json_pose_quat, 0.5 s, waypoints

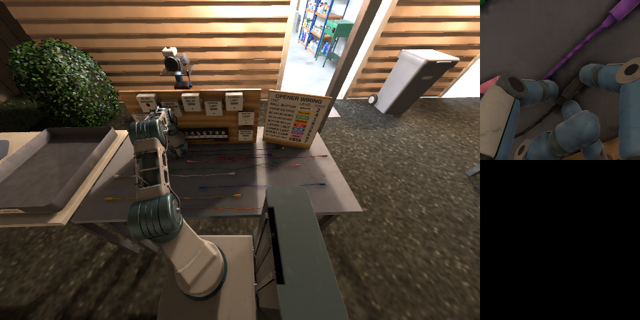R 296 -606 22, -5 -1 -100, 23 -97 0, 13, tips 0 -16 158, 41 0 158, 0 16 157, 24 0 99. Base. Head -90 48. Camera -60 84 727, 0 -67 -74, -100 0 0
{"arm": {"position": [0.296, -0.606, 0.022], "rotation": [0.001, 0.993, 0.114, -0.023], "gripper": 0.013, "thumb": [0.000, -0.016, 0.158], "index": [0.041, 0.000, 0.158], "middle": [0.000, 0.016, 0.157], "ring": [0.024, 0.000, 0.099]}, "base": [0.000, 0.000, 0.000], "head": [-1.570, 0.838]}

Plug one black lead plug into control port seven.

{"arm": {"position": [0.297, -0.606, 0.020], "rotation": [-0.001, 0.993, 0.115, -0.003], "thumb": [0.000, -0.015, 0.158], "index": [0.040, 0.000, 0.156], "ring": [0.023, 0.000, 0.099]}, "head": [-1.569, 0.838]}
